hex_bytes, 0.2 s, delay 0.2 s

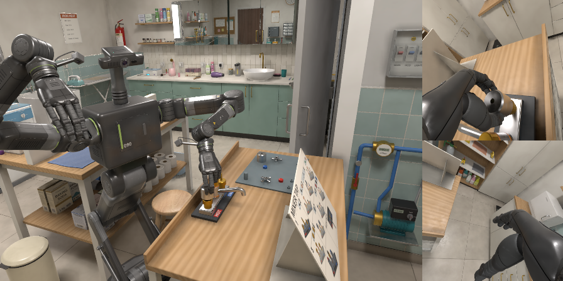R -366 238 698, 0 100 0, 72 0 -69, 96, tips 15 -12 123, 21 106 124, 4 106 125, -13 107 122, -28 104 102. L -38 583 961, 1 100 -5, -22 5 97, 42, tips 15 -17 124, 24 -75 125, 6 -74 125, -10 -43 56, -22 -41 51. Base. Camera 703, -1 37 93, 100 4 0

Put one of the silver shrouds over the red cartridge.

8008008008008008000008008008008008008008008008008008008008008008008007F381D800800800B5F800800800800800800800800800800800800800800800800800800
